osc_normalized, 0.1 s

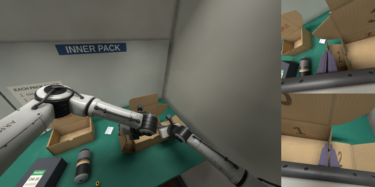R 622 -61 21, 65 36 -67, 48 -88 0, 3. L 474 154 127, 35 54 -76, 45 -81 -37, 2. Base. Camera 158 12 594, 84 11 -53, 13 -99 0

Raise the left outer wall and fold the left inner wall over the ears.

[0.000, 0.000, 0.000, 0.000, 0.000, 0.000, 1.00, 0.042, -0.071, 0.040, 0.053, 0.030, 0.002, 0.99, 0.000, 0.000, 0.000]
